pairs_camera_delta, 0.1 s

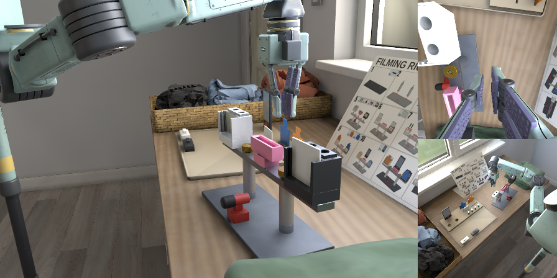R 152 -64 803, 5 96 28, 96 -12 24, 12. Base. Camera 376, -5 -96 -29

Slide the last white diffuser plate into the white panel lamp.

position x=+3 y=-2 z=+63 rotation rx=+0.5 ry=+1.0 rz=+0.0 | base forward=+0 left=+0 turn_left=+0.0
